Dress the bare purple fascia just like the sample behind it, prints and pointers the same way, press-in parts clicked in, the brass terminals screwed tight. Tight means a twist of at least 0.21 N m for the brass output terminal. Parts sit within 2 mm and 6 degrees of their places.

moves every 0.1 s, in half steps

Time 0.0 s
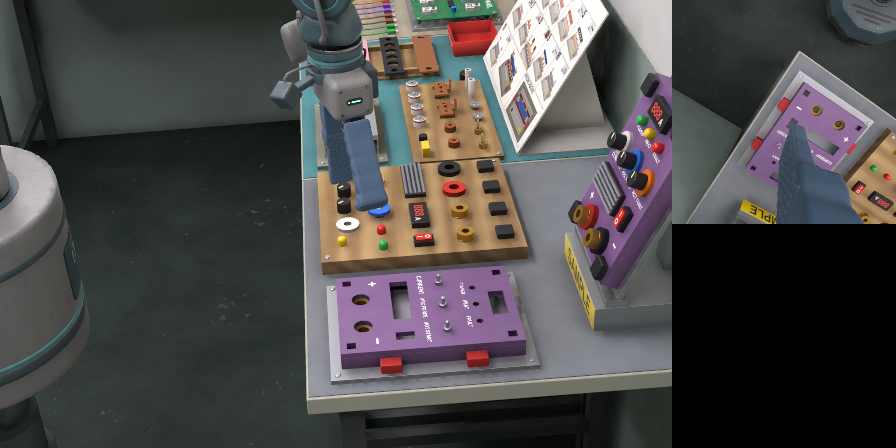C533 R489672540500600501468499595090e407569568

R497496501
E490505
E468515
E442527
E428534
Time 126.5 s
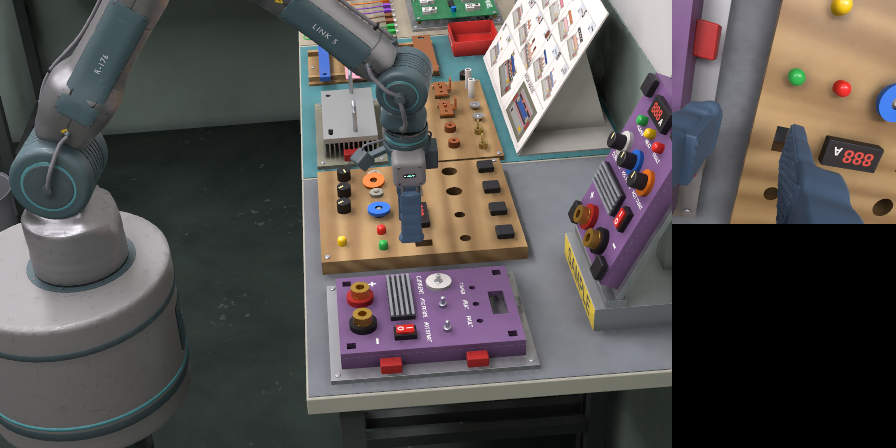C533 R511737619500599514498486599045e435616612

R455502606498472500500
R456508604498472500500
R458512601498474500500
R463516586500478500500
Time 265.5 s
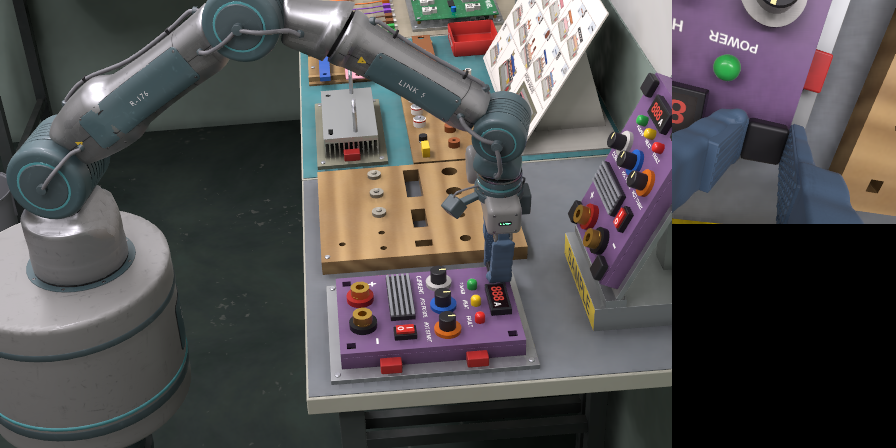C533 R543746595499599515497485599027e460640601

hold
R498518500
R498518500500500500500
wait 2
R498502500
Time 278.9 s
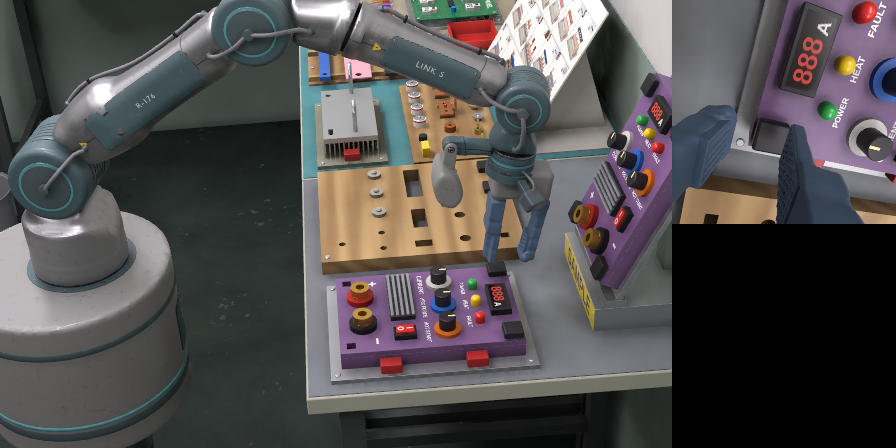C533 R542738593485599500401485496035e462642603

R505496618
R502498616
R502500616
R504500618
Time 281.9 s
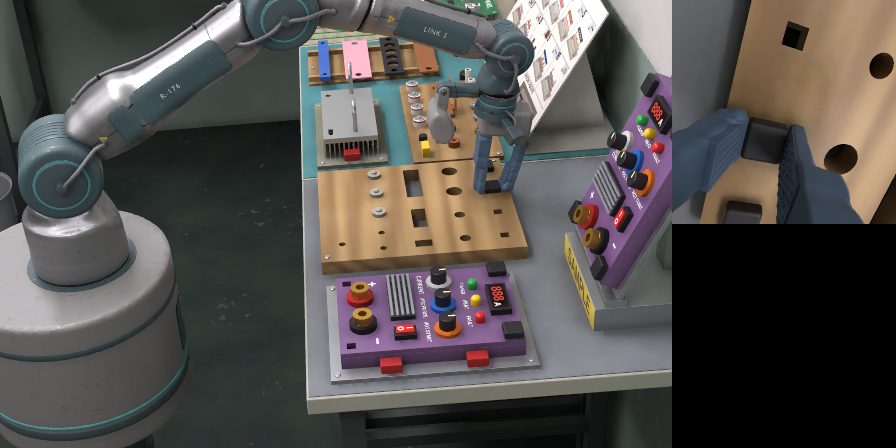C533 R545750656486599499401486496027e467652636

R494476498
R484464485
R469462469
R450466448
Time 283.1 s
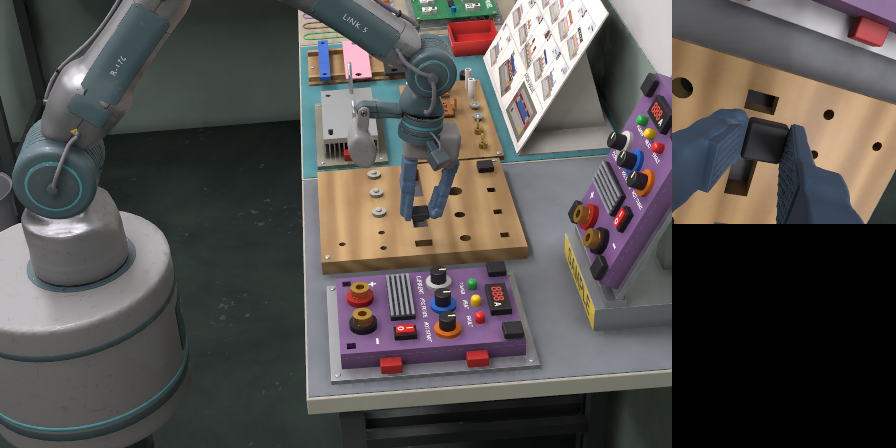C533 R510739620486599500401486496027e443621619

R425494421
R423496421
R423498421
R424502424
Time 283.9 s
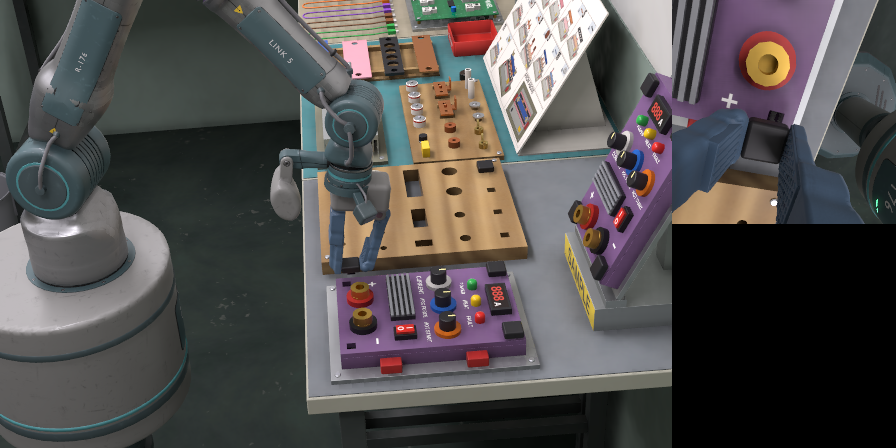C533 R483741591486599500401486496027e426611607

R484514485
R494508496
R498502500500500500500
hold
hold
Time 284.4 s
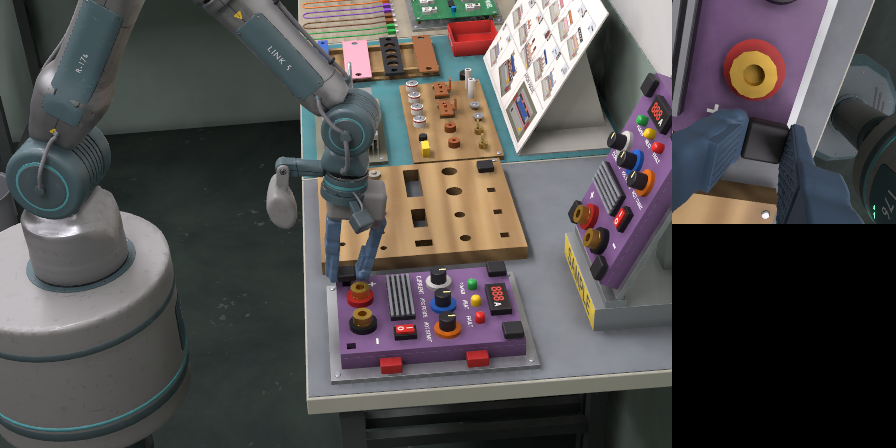C533 R482743590485599500401485496027e427612606

R498502502500502500500
R496506502
R496510502500502500500
R496510502
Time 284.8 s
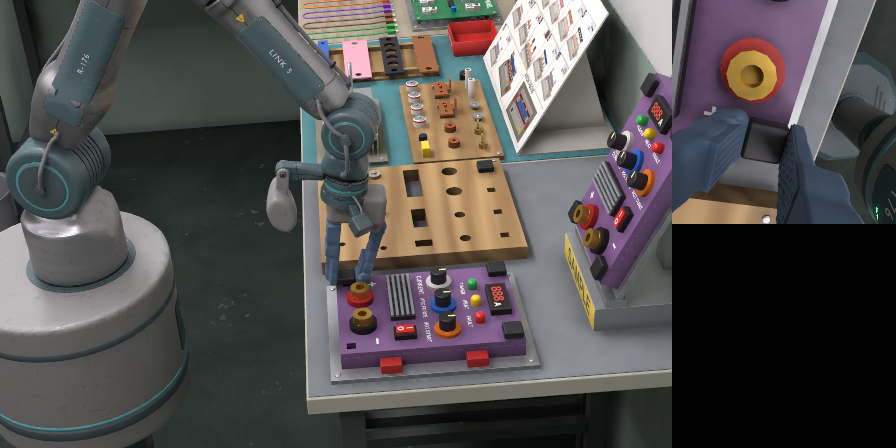C533 R482745590485599500401485498027e428612605

R498506502
hold
R498498500500500500500
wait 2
R498502502
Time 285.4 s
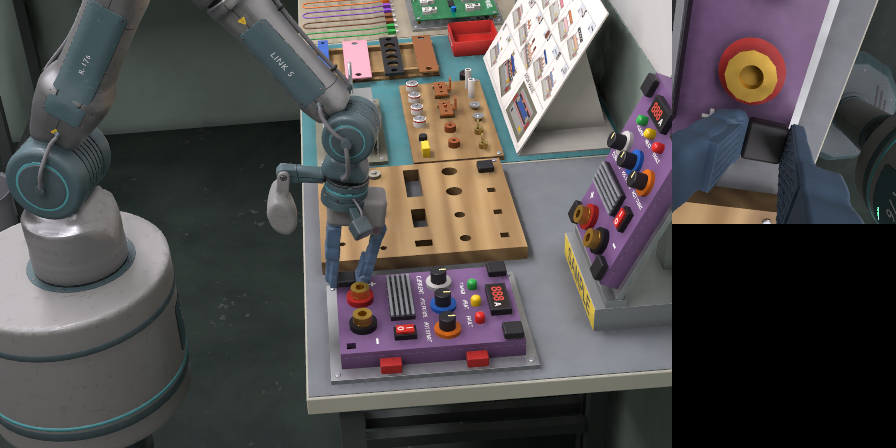C533 R482746590485599500401485498027e428613605

R498506502
R498514502
R498520500
R498520500
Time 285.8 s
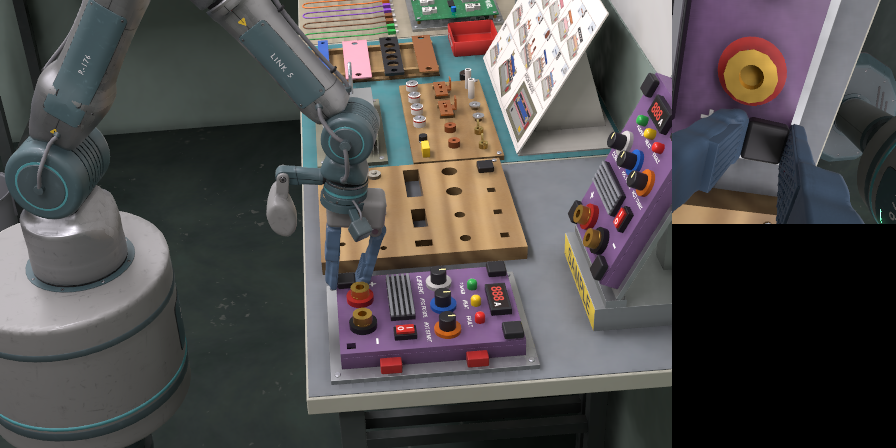C533 R482746591486599500401486498027e429613605

hold
hold
R498504500
R498492500
R498490500
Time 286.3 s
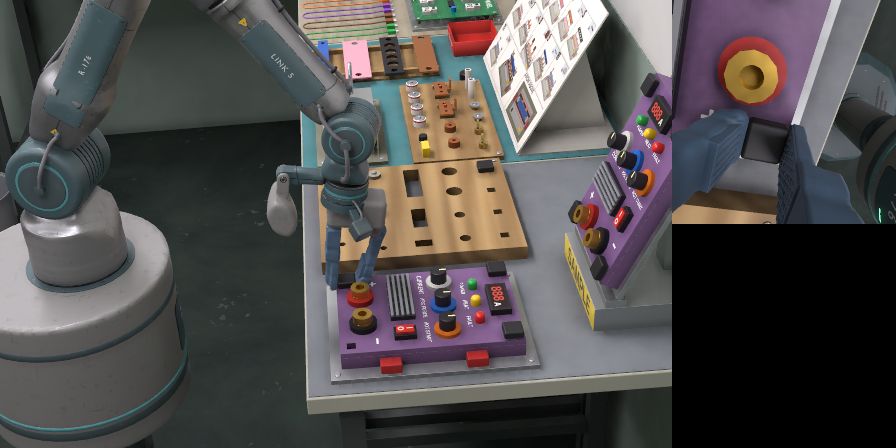C533 R482746591485599500401485498027e429613605

hold
hold
R498492500
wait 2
R498494500
R498496500500500500510
R498496500500500500505
hold
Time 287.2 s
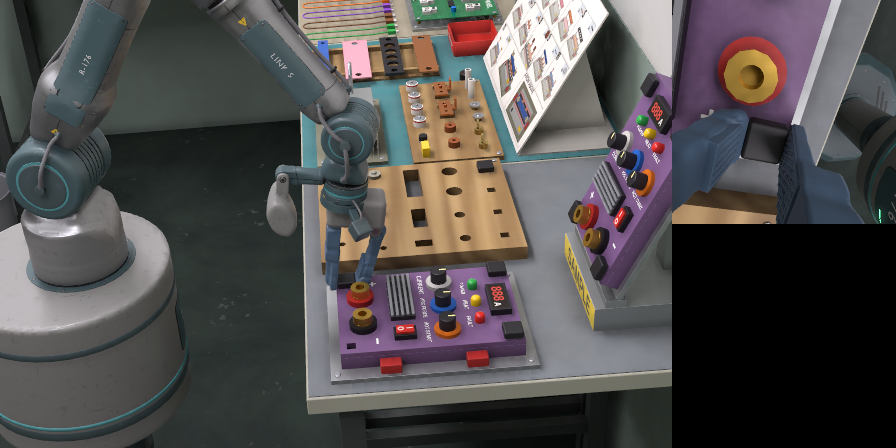C533 R482746591485599500401485498027e429613605

hold
hold
hold
R500500502
hold
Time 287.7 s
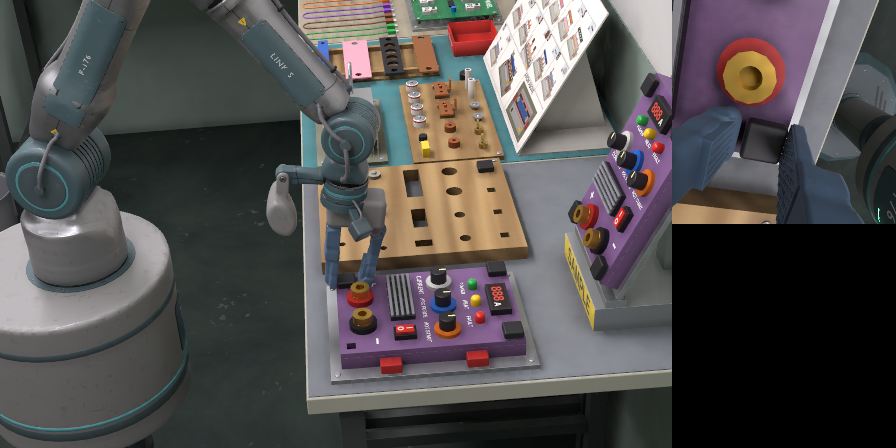C533 R482746590485599500401485498032e429613605

hold
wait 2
R498488502
R498478504
R510470520500500500500
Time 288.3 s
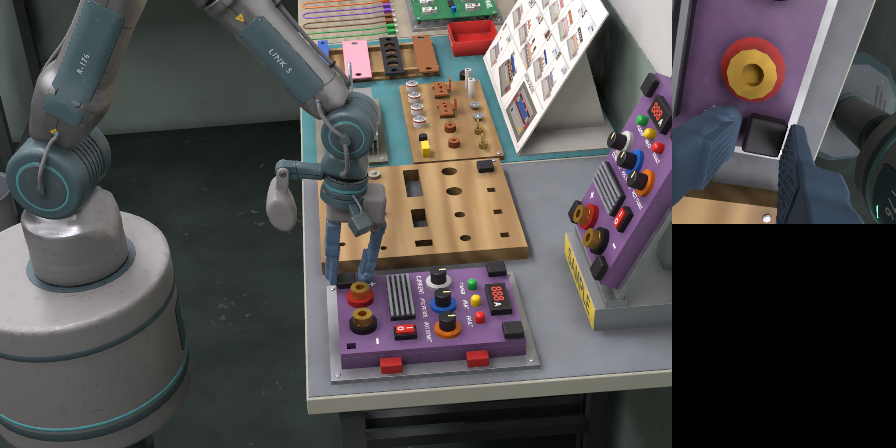C533 R482744591485599500401485498032e427612605

R525470541500500500503
R545474563
R554482577
R560488585
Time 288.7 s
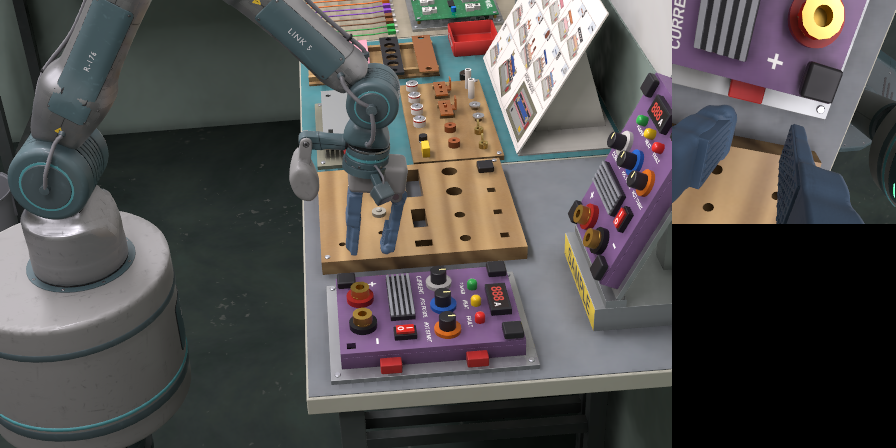C533 R492739604485599499401485498035e430613611

R562490587
R562492587
R562494587
R562496589
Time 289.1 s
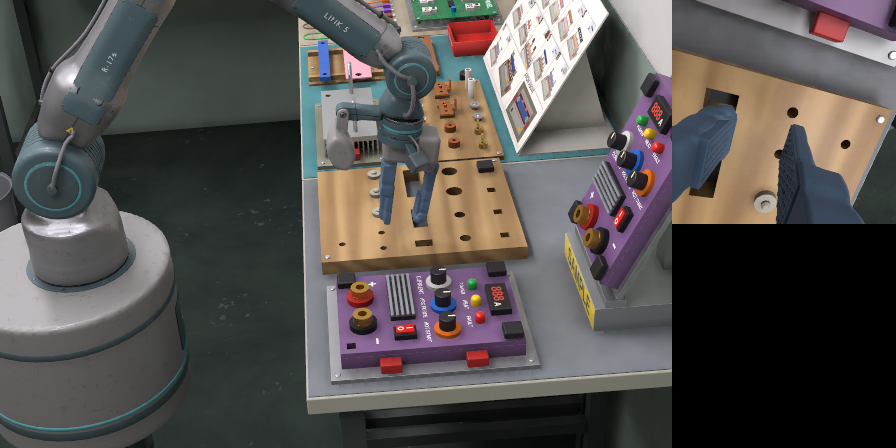C533 R504738620485599499401485498035e438618618

R562498589
R564500587
R564500587
R562502587502498498500
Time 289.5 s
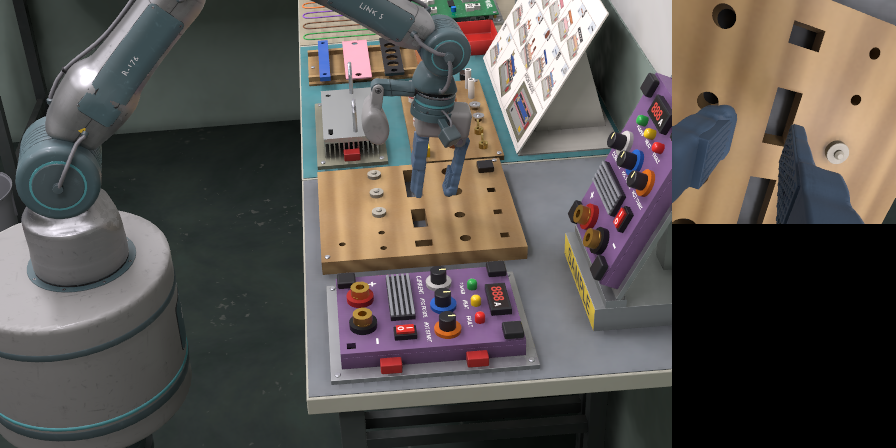C533 R518738638484599499401484498035e447625626

R562502587
R564504586
R564506586
R562510584500500498500
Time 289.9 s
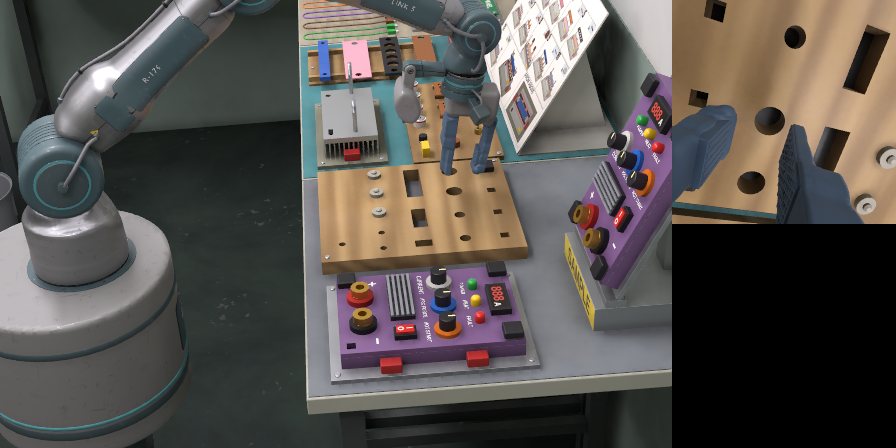C533 R531740656485599499401485496035e457637635

R558510582
R548512569
R538514553
R525516533
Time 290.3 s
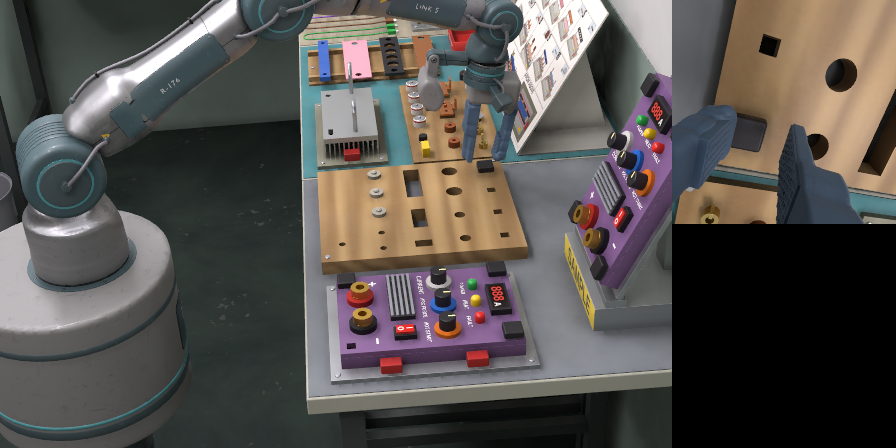C533 R542742671485599499401485496035e465652644

R511514518
R502508506
hold
hold
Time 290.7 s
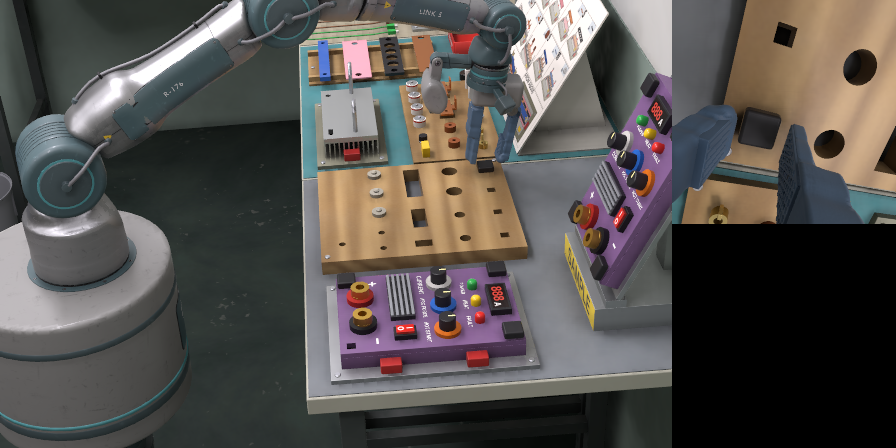C533 R544745673485599499401485496035e466655645

hold
R498496500
hold
R498502500
R498508498
R500516498
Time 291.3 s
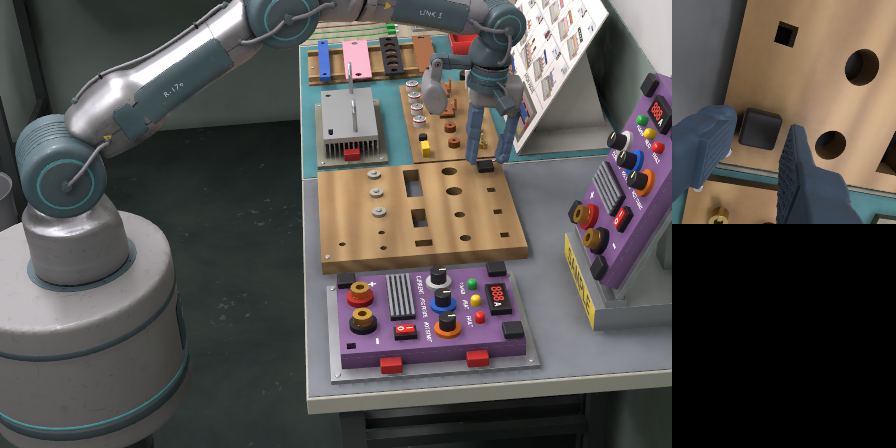C533 R544746674485599499401485496035e467656645

R500518498
R500516500
R500510500
R500504500
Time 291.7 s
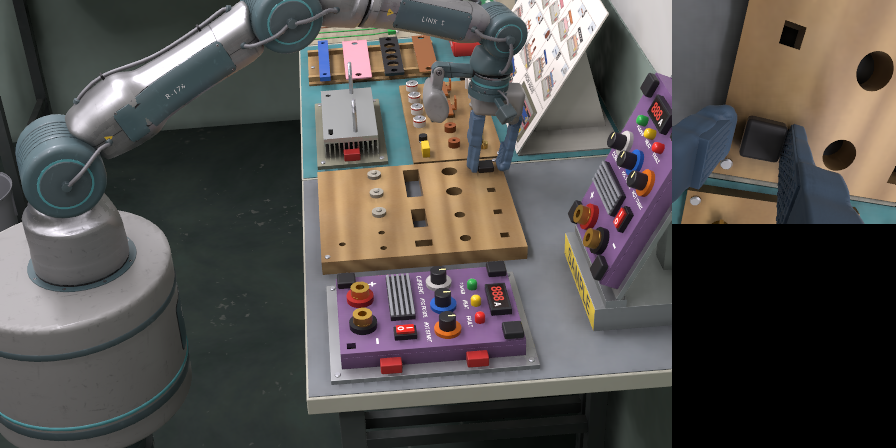C533 R545749673485599499401485496035e467657645

hold
R498502500500500500482
hold
hold
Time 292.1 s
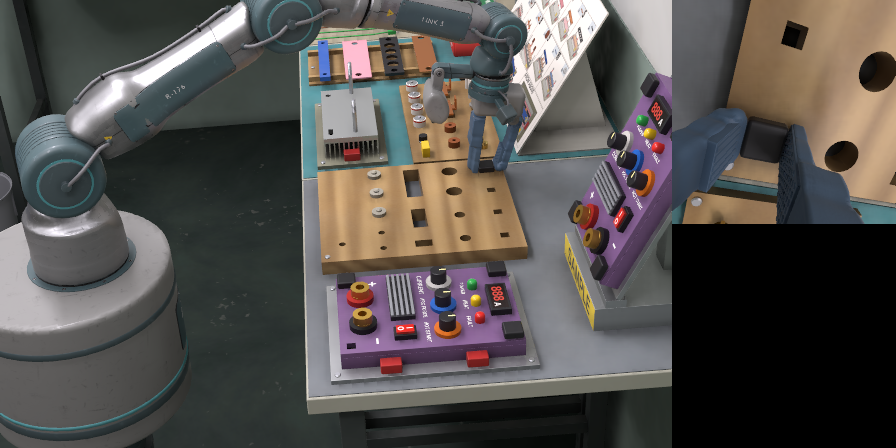C533 R545749673486599499401486496028e468658645

hold
hold
hold
R496488500
R494474496
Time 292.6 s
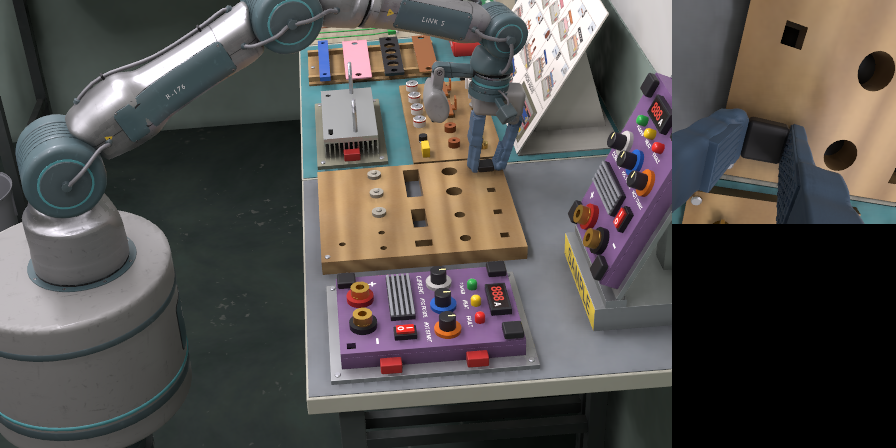C533 R545748674485599499401485496027e467658645

R485462476
R473462451
R460466425
R453472407
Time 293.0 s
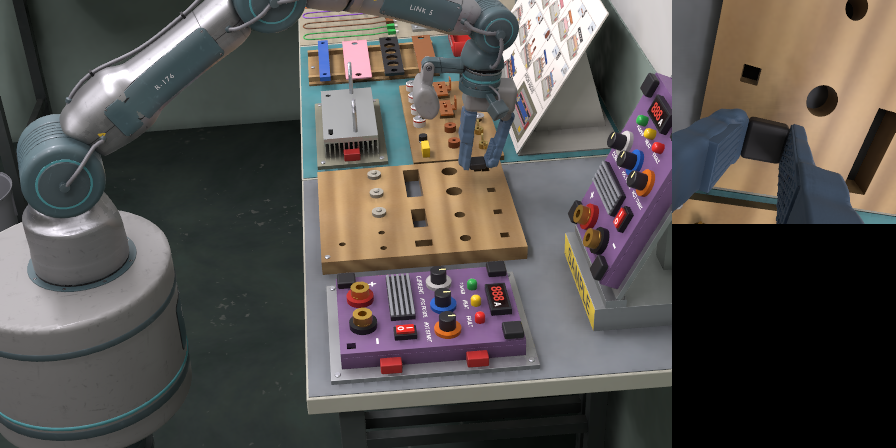C533 R540742665486599500401486496027e463647640

R447476396
R445478396
R445482396
R445484396
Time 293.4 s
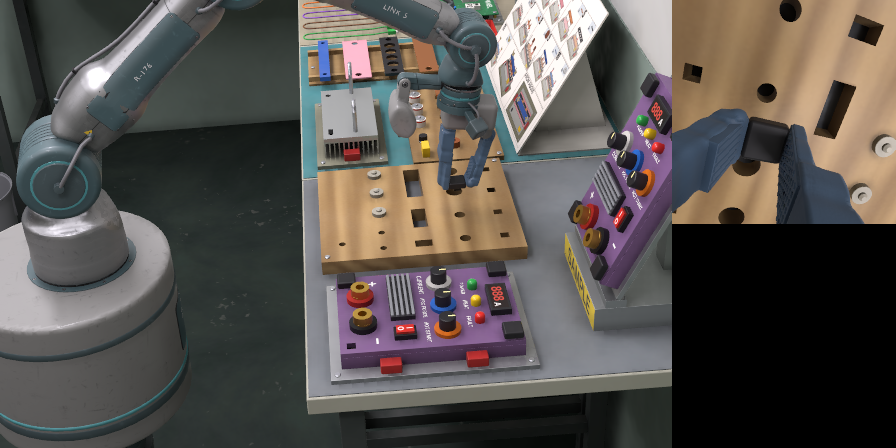C533 R528738641486599500401486496027e454632629

R445486394
R445486394
R445486396
R445488396
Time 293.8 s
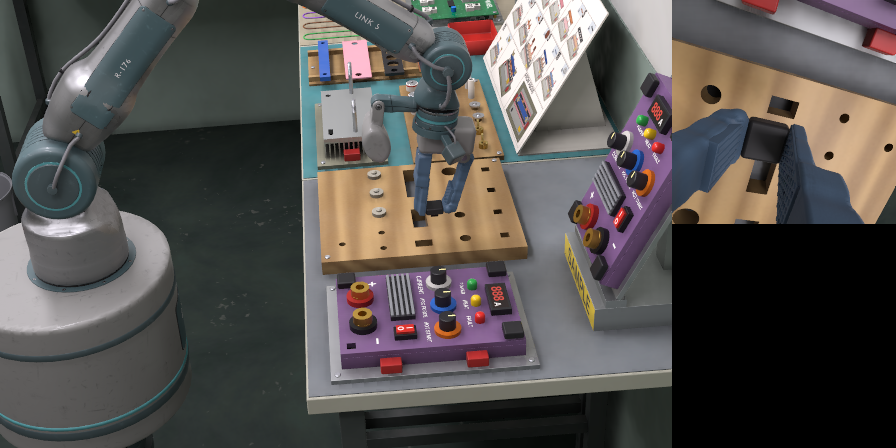C533 R517736619486599500401486496027e445623618

R445488396
R445490396
R445492396498500502500
R445494396
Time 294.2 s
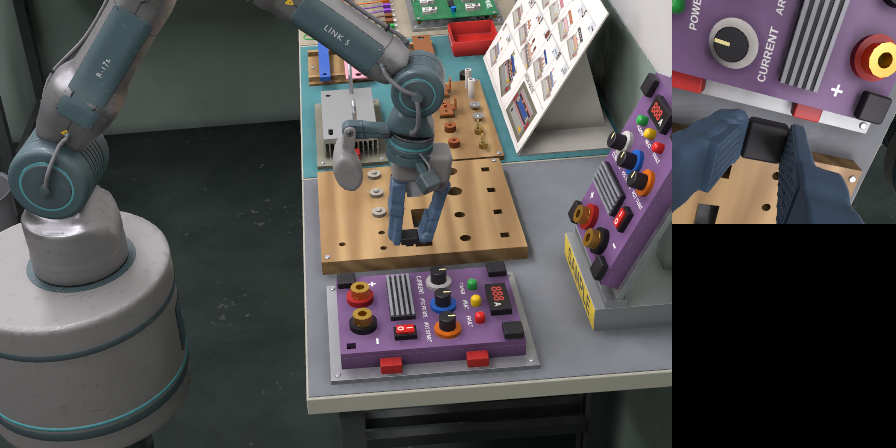C533 R505735597486599500401486497027e438618609

R445494396
R445494396
R445498396
R445500396
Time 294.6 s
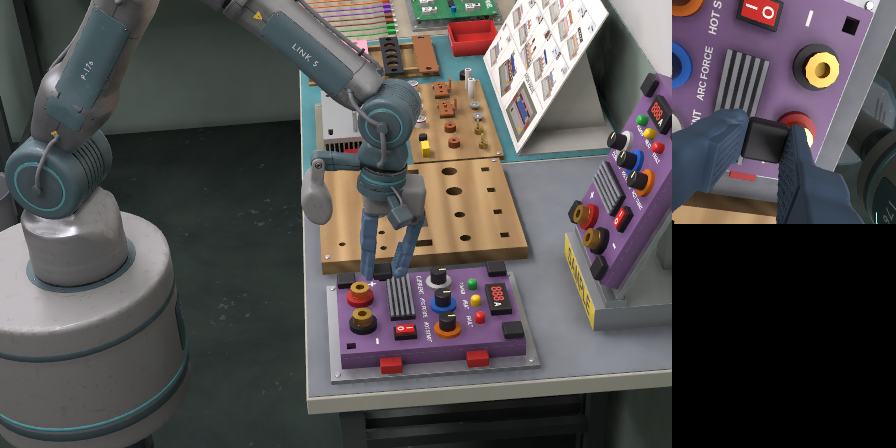C533 R494735575486599500401486497027e431615601

R445506396
R447510400
R454520417
R466528437
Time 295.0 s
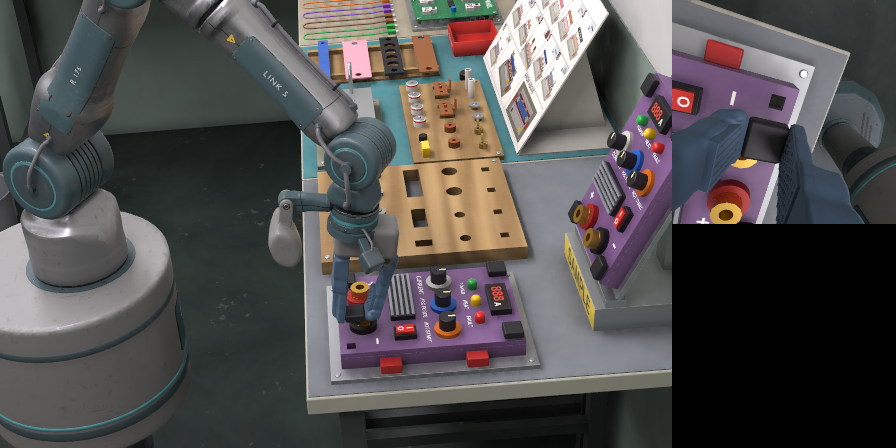C533 R484738556486599500401486497027e428615592

R481532465498500502500
R492528488
R500516500
hold
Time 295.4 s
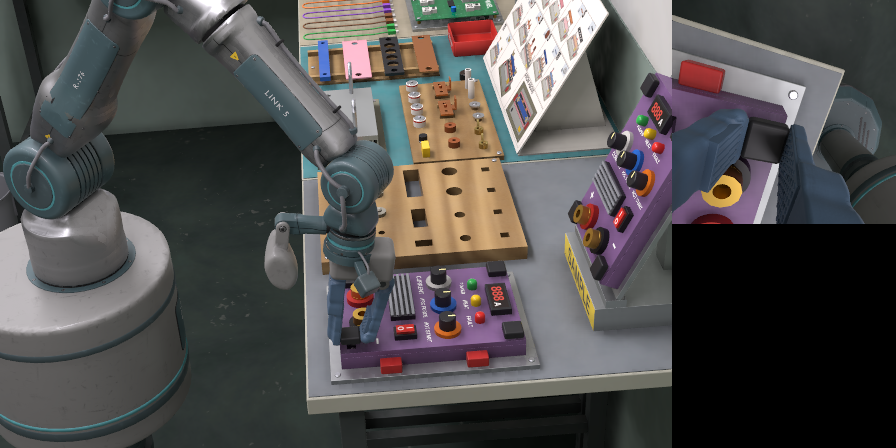C533 R483743553485599500401485497027e430617589

hold
hold
R498500502
R498504502502502500500
R498508502
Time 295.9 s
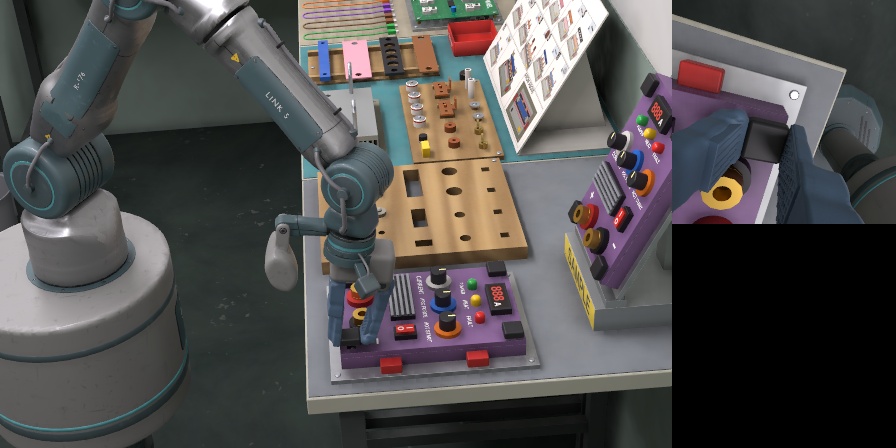C533 R483744554485599500401485498027e430618588

R498510502
R498506502
hold
hold
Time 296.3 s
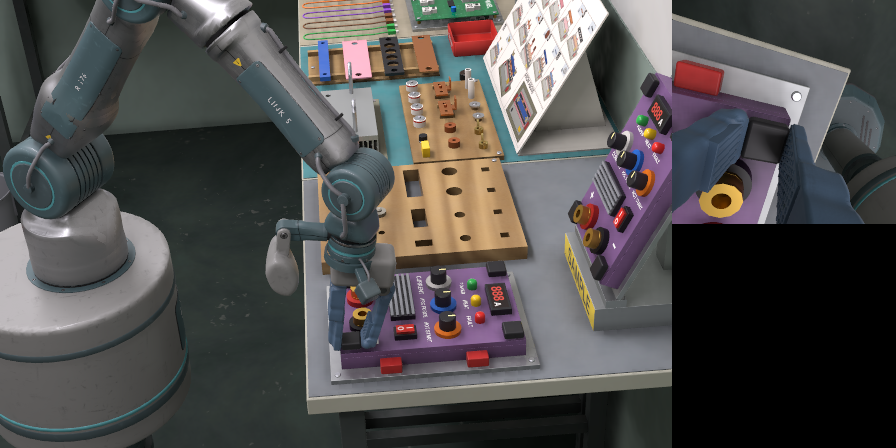C533 R483746554485599501401485497027e431618588

hold
R498502502
R498506502
R498514500
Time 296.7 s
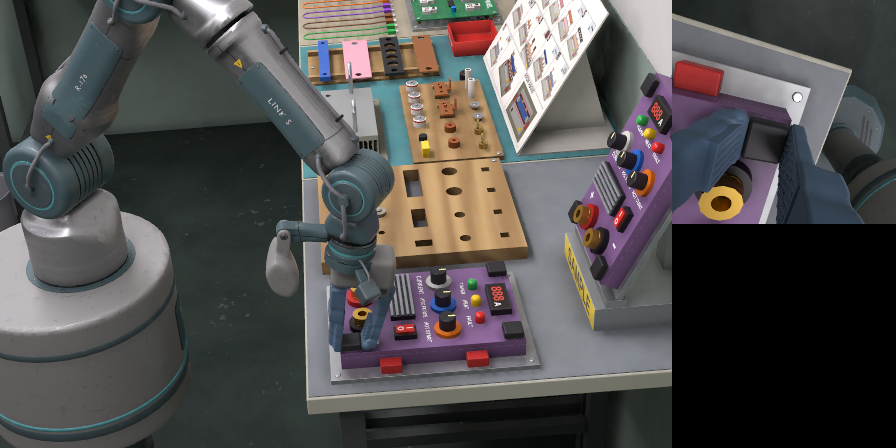C533 R483746554485599501401485498027e432618588

R498520500
R498520500500500500500
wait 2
R498504500
R498492500
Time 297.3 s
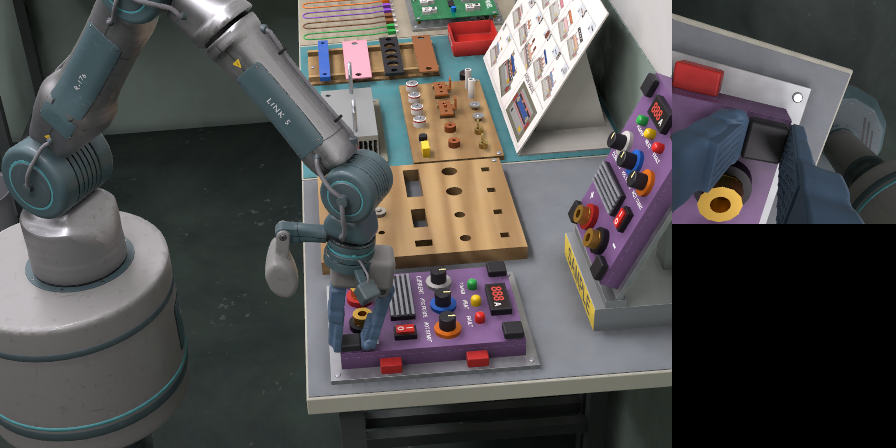C533 R483746554485599500401485498027e432619588

R498490500
hold
hold
R498492500
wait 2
R498494500
R498496500500500500510
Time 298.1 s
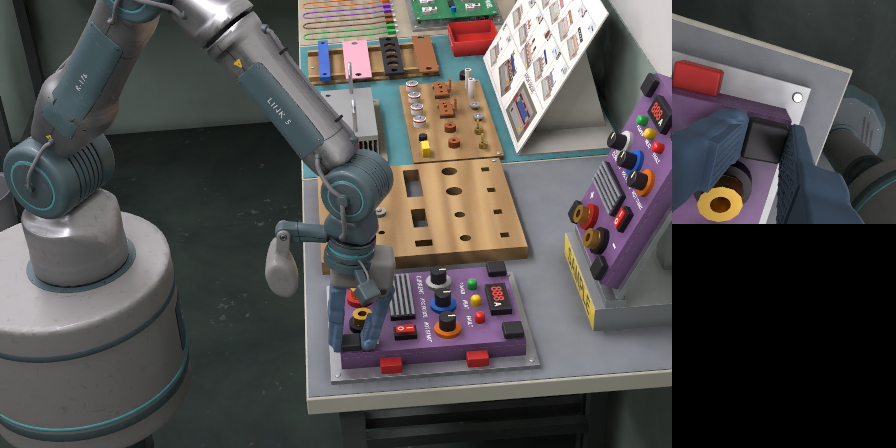C533 R483746554485599500401485498027e431618588

R498496500500500500505
hold
hold
hold
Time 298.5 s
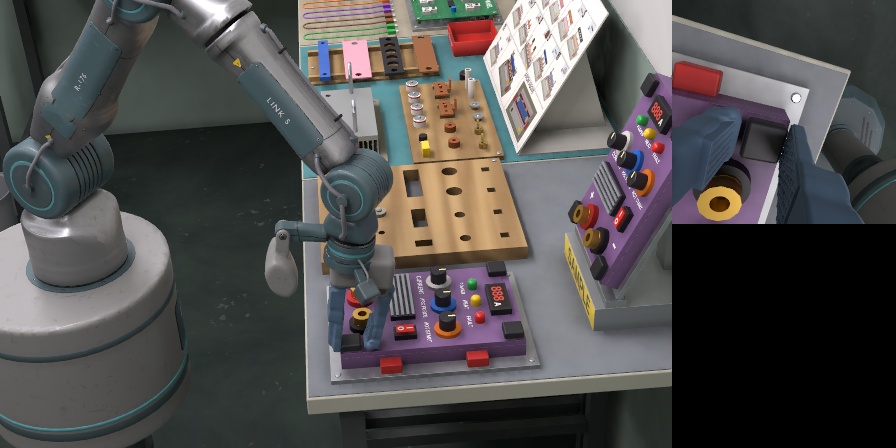C533 R483746554485599500401485498032e431618588

hold
R498488502
R496474502
R496450502
R498432500500500498540
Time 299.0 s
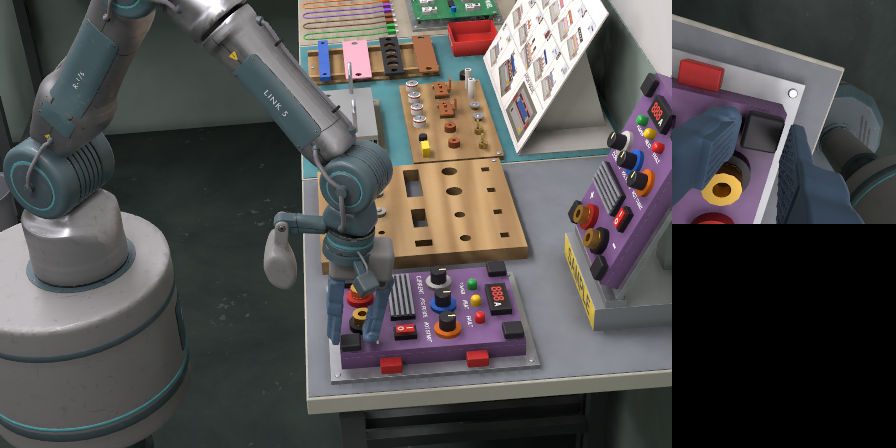C533 R483741554485599500401485498032e429616589

R506414494500500496540
R516404488500500494540
R524398483500500490539
R528396479500500488500
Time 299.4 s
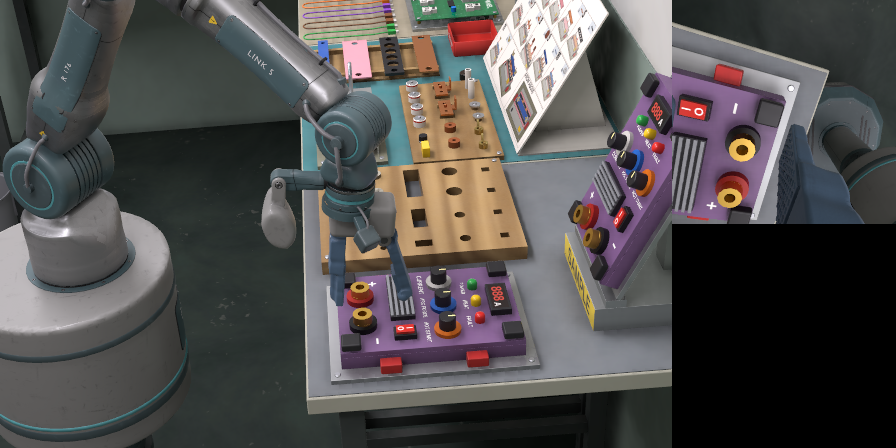C533 R486725552489599500401489497072e421612593

R530398479500500488500
R528402481500500488500
R522414484500500490500
R516426488
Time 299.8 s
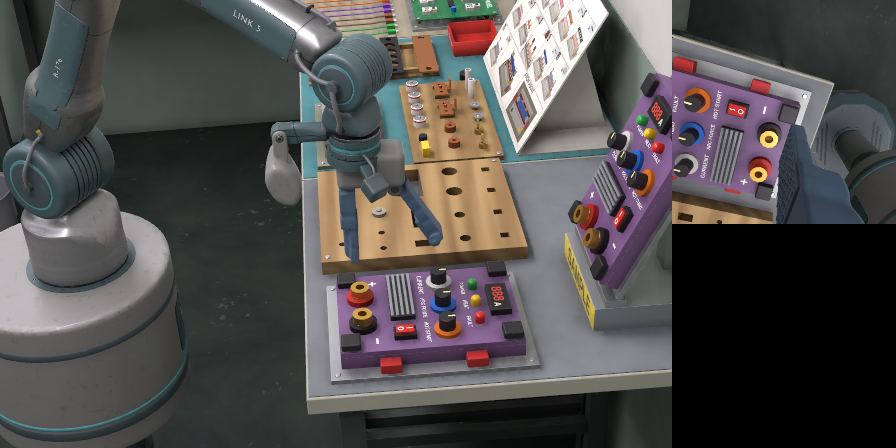C533 R493703547498600500400498497090e417609594

R508448492500500496500
R504466496
R498482500
R498492502
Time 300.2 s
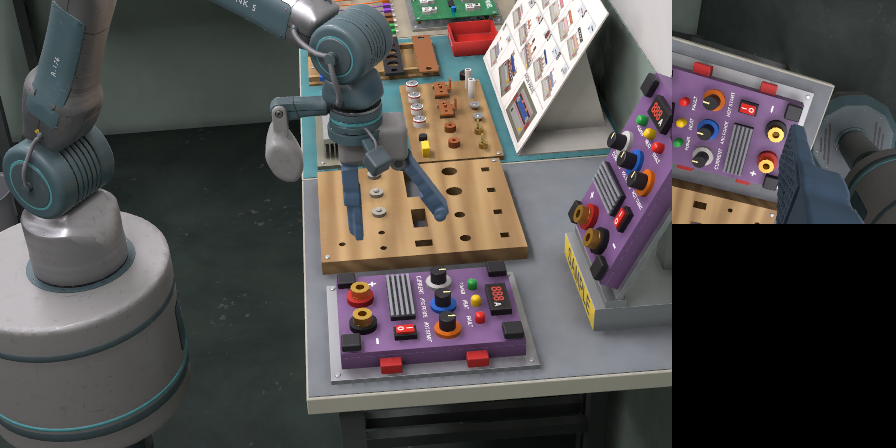C533 R494695546500600500400500497090e416609594

hold
hold
hold
hold
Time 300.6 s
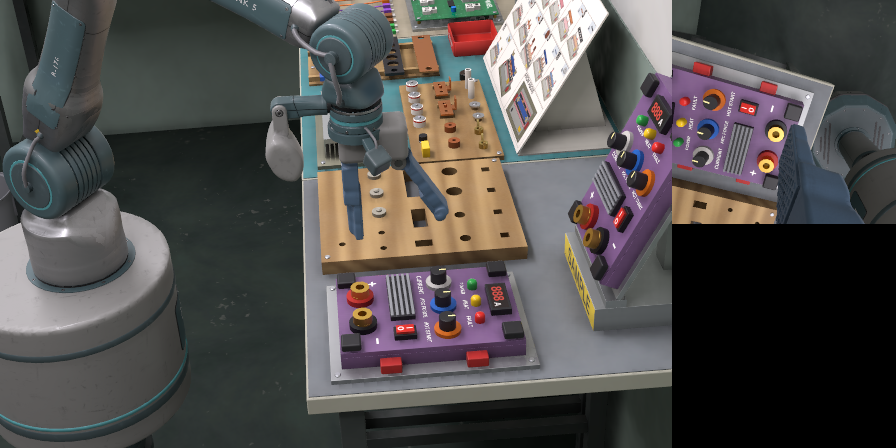C533 R494695546500600500400500497090e416609594

hold
hold
hold
hold
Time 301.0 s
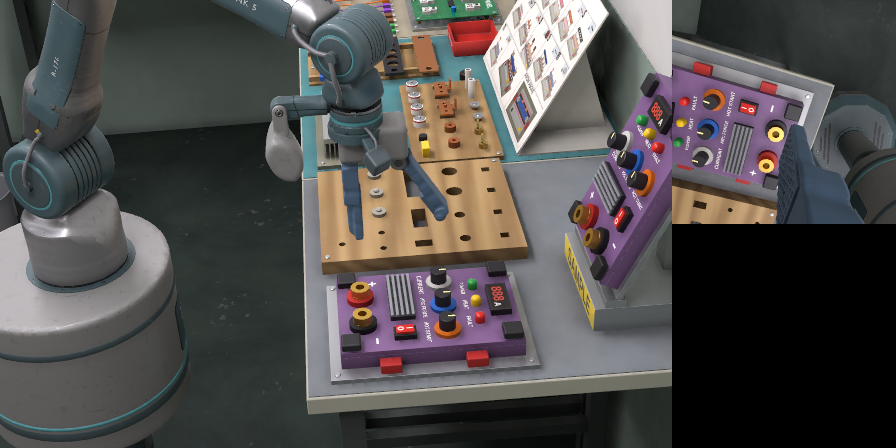C533 R494695546500600500400500497090e416609594

done
